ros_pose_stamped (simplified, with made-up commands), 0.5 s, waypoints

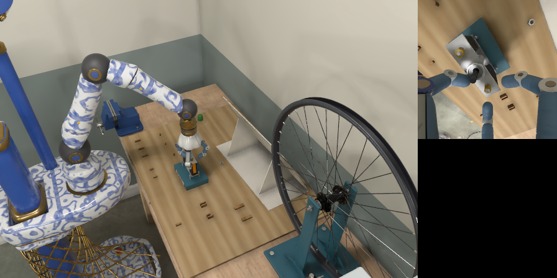R 459 -129 133, -1 0 -100, 45 -89 0, 52, tips 0 -37 133, 28 16 134, -28 17 133. Base. Camera 127 -1099 1140, 29 69 -66, 90 -42 -4
pose: {position: {x: 0.4592, y: -0.1289, z: 0.1335}, orientation: {x: -0.972, y: -0.234, z: 0.002, w: 0.002}}
gripper: {position: 0.0520}
thumb: {thumb_x: 0.0000, thumb_y: -0.0366, thumb_z: 0.1335}
index: {index_x: 0.0284, index_y: 0.0158, index_z: 0.1338}
middle: {middle_x: -0.0282, middle_y: 0.0169, middle_z: 0.1335}
base: {forward: 0.0000, left: 0.0000, turn_left: 0.000}

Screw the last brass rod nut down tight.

pose: {position: {x: 0.4603, y: -0.1279, z: 0.1624}, orientation: {x: -0.973, y: -0.232, z: 0.002, w: 0.001}}
gripper: {position: 0.0522}
thumb: {thumb_x: 0.0000, thumb_y: -0.0338, thumb_z: 0.1337}
index: {index_x: 0.0287, index_y: 0.0161, index_z: 0.1339}
middle: {middle_x: -0.0282, middle_y: 0.0173, middle_z: 0.1339}
base: {forward: 0.0001, left: 0.0001, turn_left: 0.000}
